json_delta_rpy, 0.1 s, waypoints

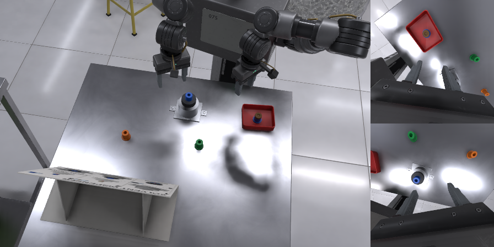R 453 -84 205, 0 0 -100, 69 -72 -1, 75. L 347 144 167, 1 0 -100, 89 -45 1, 50. Camera 1204 272 1218, -51 -20 -84, -41 91 2

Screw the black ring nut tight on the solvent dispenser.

{"done": true}
